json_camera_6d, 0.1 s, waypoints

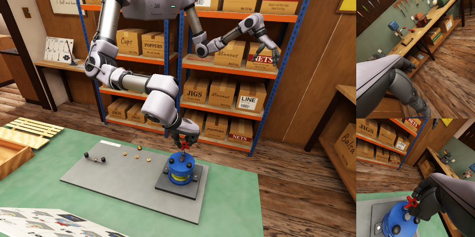R 23 93 655, 0 83 56, 84 -31 45, 24, tips 15 28 124, 22 67 125, 5 67 125, -12 43 56, -28 39 51. L 485 -321 1001, -4 84 54, -83 -33 45, 96, tips 15 12 123, 26 -105 124, 5 -106 125, -16 -106 122, -40 -102 103. Base. Camera 612, 4 -84 -55
{"right": {"position": [0.023, 0.093, 0.655], "rotation": [-0.549, -0.472, 0.690, 0.836, -0.309, 0.454], "gripper": 0.024, "thumb": [0.015, 0.028, 0.124], "index": [0.022, 0.067, 0.125], "middle": [0.005, 0.067, 0.125], "ring": [-0.012, 0.043, 0.056], "little": [-0.028, 0.039, 0.051]}, "left": {"position": [0.485, -0.321, 1.001], "rotation": [-0.553, 0.436, -0.710, -0.833, -0.327, 0.447], "gripper": 0.096, "thumb": [0.015, 0.012, 0.123], "index": [0.026, -0.105, 0.124], "middle": [0.005, -0.106, 0.125], "ring": [-0.016, -0.106, 0.122], "little": [-0.040, -0.102, 0.103]}, "base": [0.000, 0.000, 0.000]}

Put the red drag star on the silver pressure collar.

{"right": {"position": [0.022, 0.095, 0.656], "rotation": [-0.546, -0.463, 0.698, 0.838, -0.309, 0.450], "gripper": 0.010, "thumb": [0.016, 0.037, 0.122], "index": [0.022, 0.062, 0.124], "middle": [0.005, 0.063, 0.124], "ring": [-0.012, 0.043, 0.055], "little": [-0.027, 0.039, 0.051]}, "left": {"position": [0.485, -0.322, 1.001], "rotation": [-0.552, 0.436, -0.710, -0.833, -0.327, 0.446], "gripper": 0.096, "thumb": [0.015, 0.012, 0.123], "index": [0.026, -0.105, 0.124], "middle": [0.005, -0.106, 0.125], "ring": [-0.016, -0.106, 0.122], "little": [-0.040, -0.102, 0.103]}, "base": [0.000, 0.000, 0.000]}
